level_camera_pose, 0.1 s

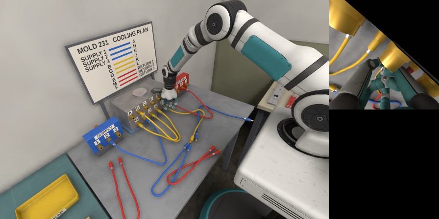R -30 624 772, -11 99 -5, 84 12 54, 14, tips 0 -10 147, -15 4 119, 12 15 150, -4 16 148, 21 7 91. Base. Camera 678, -6 63 77, 100 9 0
R492656443489599495584512554014t500500500i500500500m500500500r500500500l500500500 B500500500

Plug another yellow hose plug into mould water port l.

R491656444488599496583512554000t500521485i499501498m488483489r505483491l500499503
